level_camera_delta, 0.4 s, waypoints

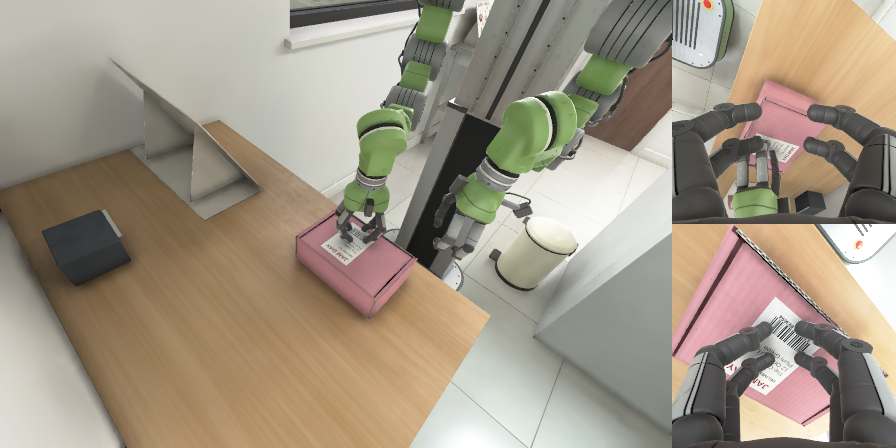R 111 524 486, 0 100 0, 100 0 1, 21, tips 18 -19 147, 18 19 147, -18 19 147, -18 -19 146. L 263 435 401, -18 98 -3, -27 -8 -96, 39, tips 18 28 131, 18 -28 131, -18 -28 130, -18 28 131. Base. Camera 619, 8 72 69, 99 -11 0

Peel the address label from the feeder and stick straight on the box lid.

R500508500500501500501t500500500i500501500m500501500r500500500 L500500500500500500499t500500500i500500500m500500500r500501500
